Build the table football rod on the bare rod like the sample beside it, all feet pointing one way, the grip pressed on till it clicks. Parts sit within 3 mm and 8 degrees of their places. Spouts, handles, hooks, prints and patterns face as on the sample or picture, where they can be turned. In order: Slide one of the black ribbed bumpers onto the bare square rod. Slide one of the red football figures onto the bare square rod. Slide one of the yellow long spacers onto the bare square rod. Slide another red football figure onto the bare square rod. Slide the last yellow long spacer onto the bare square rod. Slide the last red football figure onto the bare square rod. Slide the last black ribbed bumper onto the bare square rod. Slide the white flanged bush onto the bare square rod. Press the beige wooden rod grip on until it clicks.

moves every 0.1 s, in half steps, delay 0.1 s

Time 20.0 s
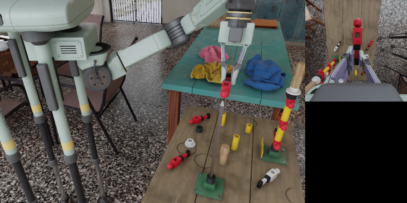C531 R552577406493598481406500534013e525568486

R499502498498502501500
hold
hold
R498510501502496499500
R500520503502494499500e500504513
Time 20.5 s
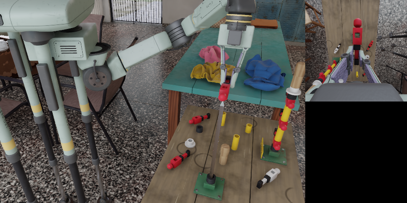C531 R552578406493598481406500535013e525568487

R501530502500496500500e503510513
R501536502e504518515
R500540500e504520515
R500542500e500510518
R500558500e498508525
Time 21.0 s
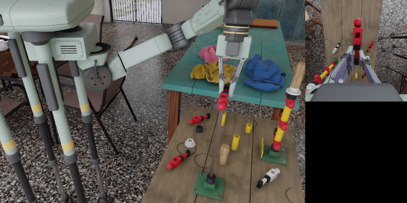C531 R552588406494598481406500533013e526572491

R500574500e502522527
R501590502e507542528
R501598502e509552524
R500602500e508556522
R500606500e507554518
